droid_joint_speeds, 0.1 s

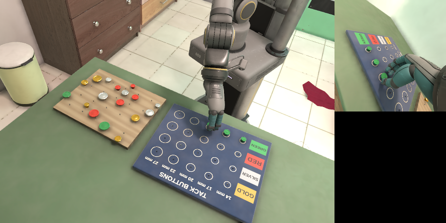R joints 13 24 46 109 -14 17 -8, 469 262 38, 2 3 -100, 71 71 3, 19, tips 13 23 105, 20 56 105, 5 54 106. Torso joints 449. Base. Camera 863 470 553, -48 -45 -75, -74 66 7

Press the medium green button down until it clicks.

[-0.24, 0.16, -0.18, -0.28, -0.11, 0.10, 0.09, 0.65, 0.000, 0.000, 0.000, 0.000, -0.010, 0.000, 0.000, 0.000, 0.000, 0.000, 0.000, 0.000, 0.00]
